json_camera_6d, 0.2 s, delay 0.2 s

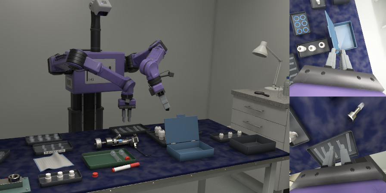R -107 135 1806, -4 97 25, -96 3 -27, 20. L 108 45 1551, 42 88 19, 3 20 -98, 18. Base. Camera 581, 4 -98 -20
{"right": {"position": [-0.107, 0.135, 1.806], "rotation": [0.267, 0.252, -0.930, -0.963, 0.032, -0.267], "gripper": 0.020}, "left": {"position": [0.108, 0.045, 1.551], "rotation": [0.905, -0.421, -0.059, 0.029, 0.200, -0.979], "gripper": 0.018}, "base": [0.000, 0.000, 0.000]}

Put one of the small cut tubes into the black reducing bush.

{"right": {"position": [-0.071, 0.143, 1.832], "rotation": [0.459, 0.185, -0.869, -0.888, 0.059, -0.456], "gripper": 0.020}, "left": {"position": [0.108, 0.045, 1.551], "rotation": [0.905, -0.421, -0.058, 0.029, 0.199, -0.980], "gripper": 0.006}, "base": [0.000, 0.000, -0.001]}
